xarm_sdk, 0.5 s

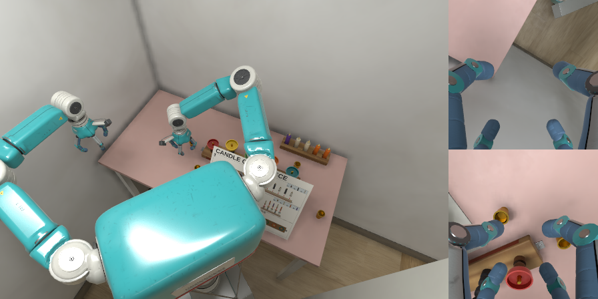R 415 -144 192, 0 0 -100, 82 -58 0, 53, tips 0 -34 123, 33 0 123, 0 33 123, -33 0 123. L 503 170 334, 1 0 -100, -92 -39 -1, 78, tips 0 45 123, 45 0 123, 0 -45 123, -45 0 123. Base. Camera -242 -1 1177, 48 -25 -84, -47 -88 0
right.set_servo_cartesian([414.7, -144.3, 192.1, -179.8, 0.2, 54.7])
right.set_gripper_position(360)
right.move_thumb(0.0, -33.6, 122.7)
right.move_index(32.9, 0.0, 122.9)
right.move_middle(0.0, 33.3, 123.2)
right.move_ring(-33.1, 0.0, 122.9)
left.set_servo_cartesian([503.4, 170.3, 334.5, -179.5, -0.4, -67.2])
left.set_gripper_position(523)
left.move_thumb(0.0, 45.5, 122.9)
left.move_index(45.0, 0.0, 122.8)
left.move_middle(0.0, -45.5, 123.0)
left.move_ring(-45.1, 0.0, 122.9)
base.move(0.0, 0.0, 0.0)

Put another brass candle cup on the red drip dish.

right.set_servo_cartesian([383.6, -172.1, 117.8, -180.0, 0.3, 51.6])
right.set_gripper_position(415)
right.move_thumb(0.0, -37.7, 122.7)
right.move_index(36.5, 0.0, 122.8)
right.move_middle(0.0, 36.7, 123.1)
right.move_ring(-37.5, 0.0, 122.8)
left.set_servo_cartesian([504.0, 170.0, 334.2, -179.5, -0.4, -67.2])
left.set_gripper_position(525)
left.move_thumb(0.0, 45.6, 122.9)
left.move_index(45.3, 0.0, 122.9)
left.move_middle(0.0, -46.0, 123.0)
left.move_ring(-45.4, 0.0, 123.0)
base.move(-0.9, 0.0, 0.0)
